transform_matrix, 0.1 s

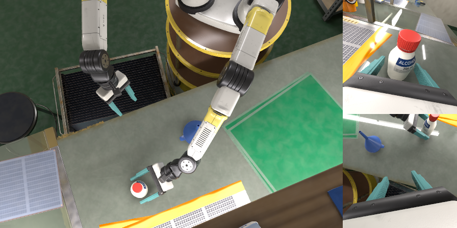R 677 -185 218, 11 33 -94, 95 -31 0, 70. L 940 -27 37, 63 -56 -54, -67 -74 0, 90. Camera 980 131 1370, -28 -12 -95, -40 92 0
right matrix: 0.294 0.950 0.106 0.677 0.891 -0.312 0.330 -0.185 0.347 -0.003 -0.938 0.218; gripper: 0.070
left matrix: 0.397 -0.669 0.628 0.940 -0.359 -0.743 -0.564 -0.027 0.845 -0.001 -0.536 0.037; gripper: 0.090

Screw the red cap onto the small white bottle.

right matrix: 0.294 0.950 0.106 0.677 0.891 -0.312 0.331 -0.185 0.347 -0.003 -0.938 0.218
left matrix: 0.397 -0.669 0.628 0.939 -0.360 -0.743 -0.565 -0.027 0.844 -0.002 -0.536 0.037; gripper: 0.096
